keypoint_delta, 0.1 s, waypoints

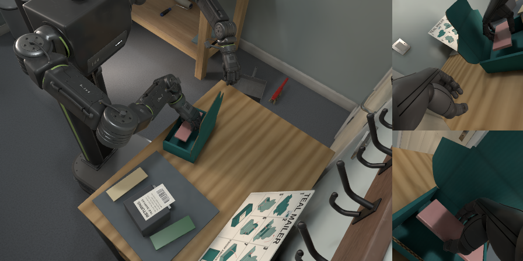R 42 960 688, 0 100 0, 92 0 -40, 43, tips 13 10 105, 18 67 106, 4 66 106, -10 66 102, -23 61 92. L 193 918 880, 4 99 -13, -31 14 94, 18, tips 13 -24 105, 17 -54 105, 4 -54 105, -10 -55 102, -23 -57 92. Base. Camera 1868, 6 83 56, 100 -7 0

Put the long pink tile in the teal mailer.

R503535497512499493486499505t503549479i499471491m500484496r500492498l500500500 L500500500499501505501500497t500500500i500500500m500500500r500500500l500500500 B500500500
